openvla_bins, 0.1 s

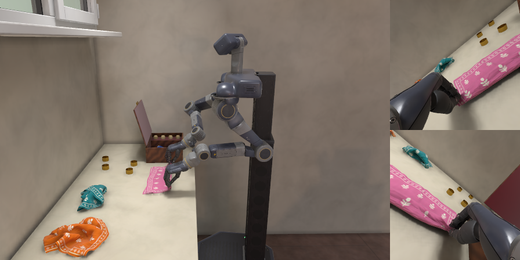R -144 190 1765, -26 92 28, -97 -24 -9, 0, tips 14 39 125, 22 51 126, 5 52 126, -13 50 122, -29 52 110. L -125 268 1502, -26 93 28, 97 24 9, 0, tips 14 -47 121, 21 -52 126, 3 -48 125, -13 -50 122, -29 -52 110. Base. Camera 1542, 0 -96 -29

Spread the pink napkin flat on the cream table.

128 128 128 128 128 128 69 128 122 128 128 128 128 128 128 128 128 131 128 128 128 128 128 128 128 128 128 128 75 128 133 128 128 125 128 128 127 129 128 125 128 130 128 128 128 128 128
